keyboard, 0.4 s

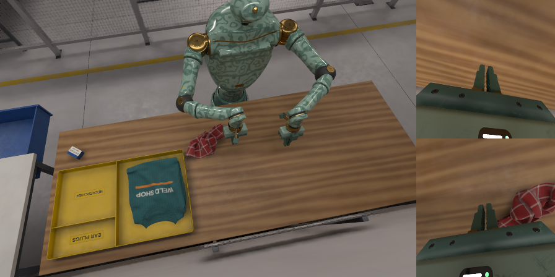R 114 997 445, 5 98 -17, -98 1 -19, 6. L 393 1014 440, 3 97 -25, 98 1 19, 6. Base. Camera 1137, -2 91 42, 100 3 0

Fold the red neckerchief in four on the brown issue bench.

R> z2 L> z2 B -11 56 0.0
